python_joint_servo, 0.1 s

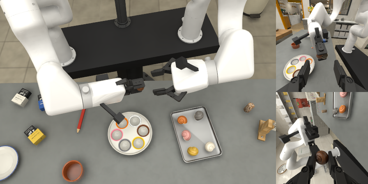R joints 6 4 5 129 82 78 -34, 453 -25 158, -13 96 -23, -11 -24 -96, 30. L joints 49 5 -43 128 81 85 -128, 459 52 169, -14 -96 -23, -99 13 6, 60. Camera 807 -66 803, -46 6 -89, 20 98 -3
right.servo_j([0.098, 0.074, 0.094, 2.259, 1.434, 1.368, -0.596])
right.gripper.move(0.030)
left.servo_j([0.856, 0.087, -0.759, 2.237, 1.412, 1.485, -2.241])
left.gripper.move(0.060)

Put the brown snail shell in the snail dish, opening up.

right.gripper.move(0.027)
left.servo_j([0.890, 0.096, -0.714, 2.244, 1.469, 1.425, -2.245])
